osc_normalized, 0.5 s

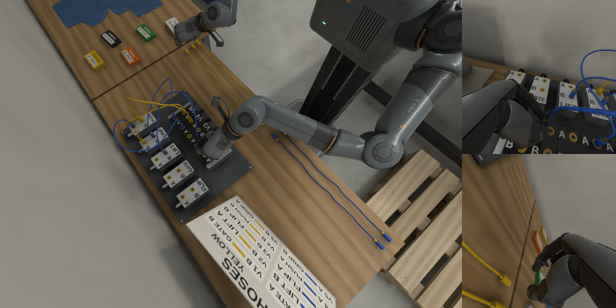R 439 -511 71, -1 -65 -76, 96 -22 18, 11, tips 17 27 124, 25 65 125, 6 44 75, -13 40 67. L 659 -55 99, 17 -63 -76, -86 -46 20, 0, tips 18 -36 124, 24 -58 124, 6 -45 64, -14 -43 57. Base. Camera 729 240 754, -18 -29 -94, -78 62 -5

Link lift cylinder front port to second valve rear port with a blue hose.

[-0.001, -0.002, -0.001, 0.000, 0.000, 0.000, 0.78, 0.000, 0.000, 0.000, 0.000, 0.000, 0.000, 0.000, 0.000, 0.000, 0.000, 0.000, 0.000, 0.050, -0.125, -0.100, 0.008, 0.073, 0.000, 1.00, 0.000, 0.000, 0.000, 0.000, 0.000, 0.000, 0.000, 0.000, 0.000, 0.000, 0.000, 0.000, 0.000, 0.000, 0.000]
